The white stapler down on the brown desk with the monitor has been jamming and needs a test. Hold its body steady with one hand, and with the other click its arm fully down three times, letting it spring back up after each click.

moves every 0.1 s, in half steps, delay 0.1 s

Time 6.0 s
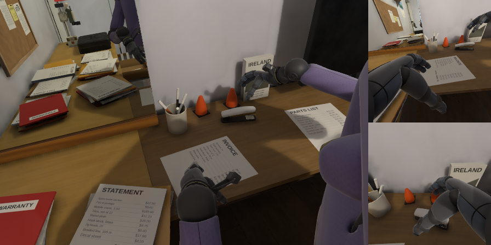C538 R550630455433575498497500600083t517489604i526592607m507592607e640606387 L508633349542585533557504418082t517511604i526408607m507408607e512614242

R502536496e490550493 L499536497e502546505
R501536498e489550495 L499536497e502548505
R501536498e487552494 L502538496e502550505
R502536496e486554492 L503536497e502550505
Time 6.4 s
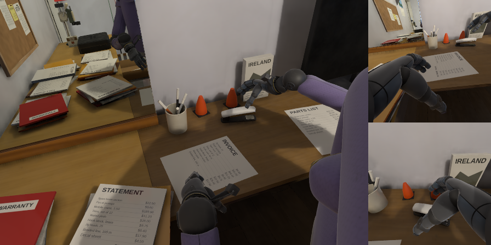C538 R550639454433575498497500600083t517489604i526592607m507592607e638617385 L507641349541585533557504418082t517511604i526408607m507408607e512624243

R502528496e485552493 L501528498e501548507
R501516498e486542496 L501516498e501540507
Re487526494 Le504520506
hold
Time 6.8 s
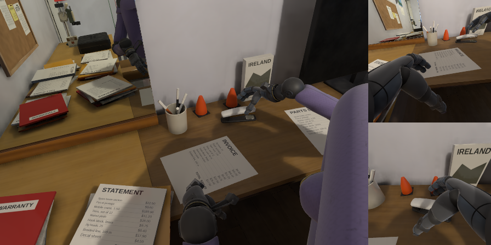C538 R550646454433575498497500600083t517489604i526592607m507592607e636628383 L507648349541585533557504418082t517511604i526408607m507408607e513635244

hold
R502500496
hold
R501500498t500504501i500495500m500495500
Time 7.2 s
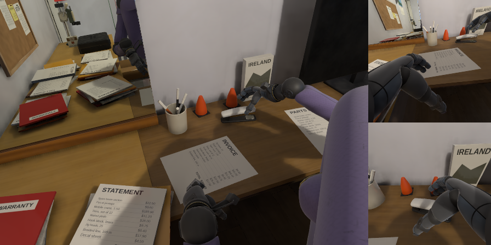C538 R550645454433574498497500600083t517489604i526592607m507592607e635629382 L508648349541585533557504418082t517511604i526408607m507408607e513635244

R500502509t500511501i500488500m500488500
R501506522
R497518531t500506500i500495500m500495500
R493530534t500502500i500499500
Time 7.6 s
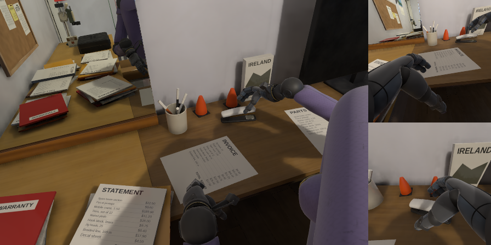C538 R550647457433575498497500600069t517498606i526582607m507582607e634628384 L508648349541585533557504418082t517511604i526408607m507408607e513635244

R490534526t500501500i500498500m500498500
R488534512i500498500m500498500
R488530501
R492524499t500506500i500496500m500496500
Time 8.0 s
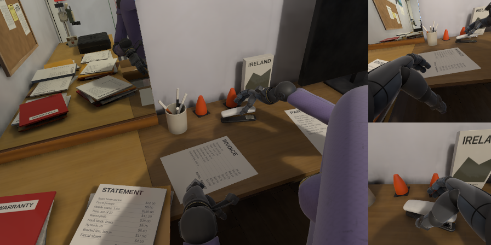C538 R547655463433575498497500600064t517500605i526580607m507580607e629629386 L507648349541585533557504418082t517511604i526408607m507408607e513635244

R495516498t500513500i500488500m500488500
R496508498t500513500i500488500m500488500
R499502497t500512500i500488500m500488500
Rt500510500i500488500m500488500
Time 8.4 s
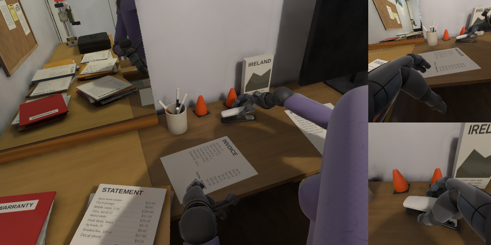C538 R546659463433575498497500600044t517510606i526570607m507570607e627630386 L507648349541585533557504418082t517511604i526408607m507408607e513635244

Rt500508500i500495500m500495500
Rt500497500i500501500m500494500
Rt500504499i500495498m500497499
Rt501512497i500490496m500494498
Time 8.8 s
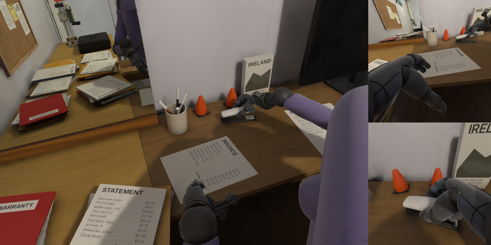C538 R546659463433575498497500600032t517516606i526564607m507564607e627630385 L507648349541585533557504418082t517511604i526408607m507408607e513635244

Rt502520495i500486495m500492497
Rm500493498
Rt502520495i500486496m500492498
hold
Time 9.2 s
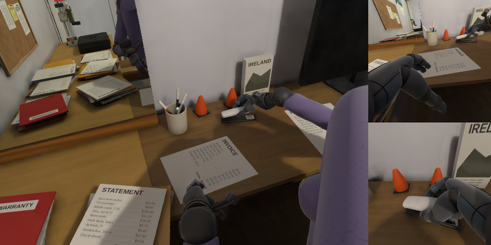C538 R546659463433575498497500600029t516517605i526562606m507562606e627630385 L507648349541585533557504418082t517511604i526408607m507408607e513635244

hold
hold
R501492498
R500482496
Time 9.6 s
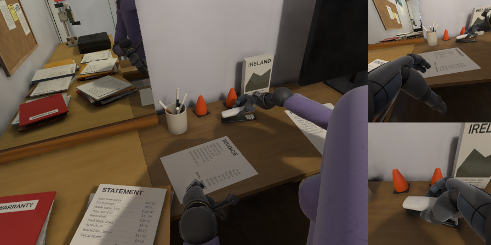C538 R546659463433575498497500600029t516517605i526562606m507562606e627630385 L507648349541585533557504418082t517511604i526408607m507408607e513635244

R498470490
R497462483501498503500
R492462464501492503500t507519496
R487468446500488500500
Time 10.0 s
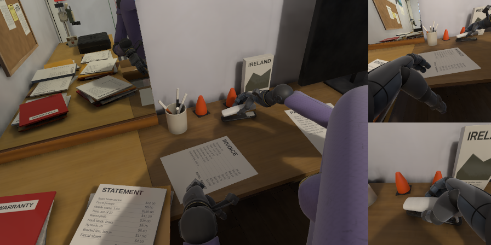C538 R545655461433574498497500600028t513518605i526561606m507561606e628630385 L507648349541585533557504418082t517511604i526408607m507408607e513635244

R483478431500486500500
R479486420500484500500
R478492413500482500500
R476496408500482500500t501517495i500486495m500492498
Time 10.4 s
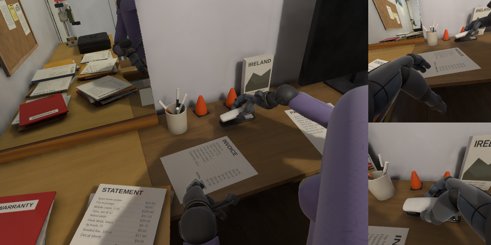C538 R542650447434574491486500599022t517521605i526559606m507559606e632631381 L508648349541585533557504418082t517511604i526408607m507408607e513635244

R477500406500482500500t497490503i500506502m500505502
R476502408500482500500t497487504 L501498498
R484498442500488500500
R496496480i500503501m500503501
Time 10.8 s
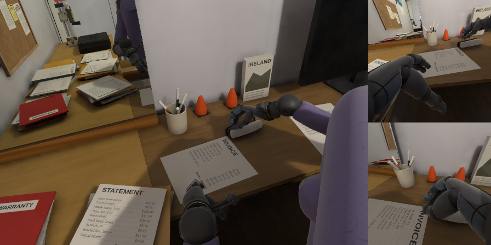C538 R536650427435574482473500596013t517527604i526556605m507556605e635633374 L507648349541585533557504418082t517511604i526408607m507408607e513635244

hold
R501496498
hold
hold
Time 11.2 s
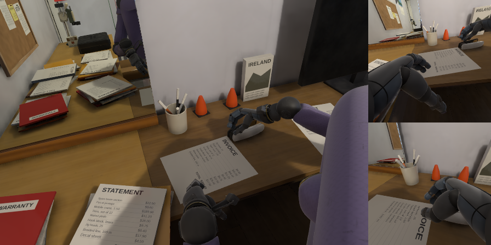C538 R536650424436574481471500596021t517522605i526558606m507558606e635634374 L507648349541585533557504418082t517511604i526408607m507408607e513635244

R504496500503500497500t500497500i500503500m500503500
R507496503510498493500t500485500i500515500m500515500
R513494506517496486500t500474500i500526500m500522501
R516494507522496481500t501473499i500529500m500529500
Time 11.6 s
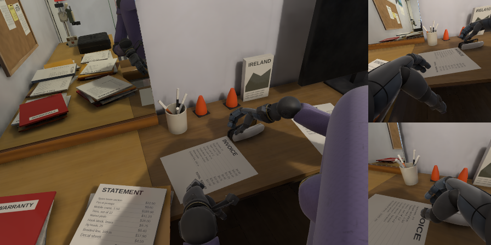C538 R536650425438576483471498596029t516518605i526563607m507563607e635633374 L507648349541585533557504418082t517511604i526408607m507408607e513635244

R519494511523496478500
R519494511526496477500t500489498
R519494511526496477500
R521494512526496477500
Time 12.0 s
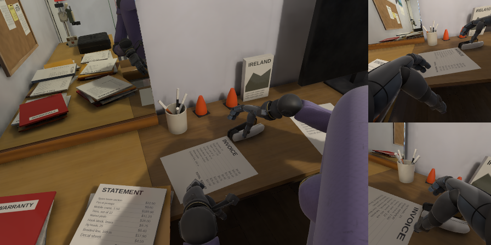C538 R540650428451587495466486593083t517492605i526591607m507591607e637631377 L508648349541585533557504418082t517511604i526408607m507408607e513635244

R519494511526494477500
R519494511526494477500
R519494511528496478500
R520496509525496478500
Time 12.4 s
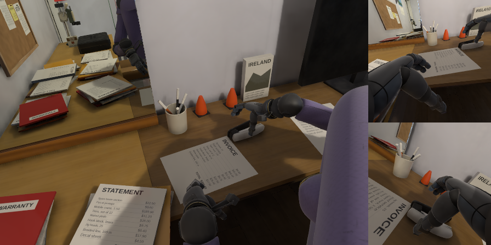C538 R545649432467594512459474587083t517489604i526592607m507592607e639628380 L508648349541585533557504418082t517511604i526408607m507408607e513635244

R517502510522496481500
R511508509517496486500
R506520507510498492500
R502528505504500495500
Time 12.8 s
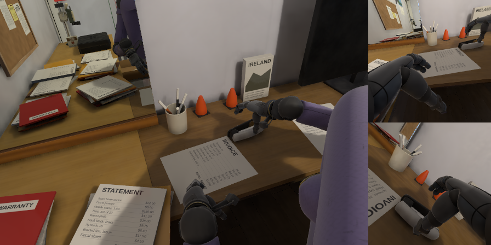C538 R549650435480594527452466581083t517489604i526592607m507592607e641627381 L508648349541585533557504418082t517511604i526408607m507408607e513635244

R498532504e493506497
R497534503
R497534503
R498530504t500509502i500494500m500494500
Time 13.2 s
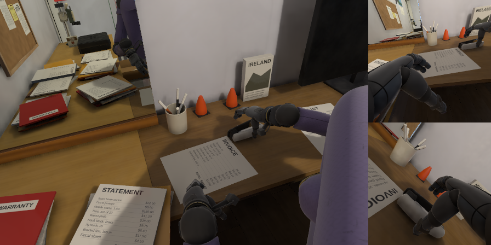C538 R549658436482594529451466580083t517489604i526592607m507592607e640628379 L507648349541585533557504418082t517511604i526408607m507408607e513635244

R499520502t500517502i500488500m500488500
R500512500t500516501i500488500m500488500
Rt500511500i500488500m500488500
Rt500510500i500488500m500488500
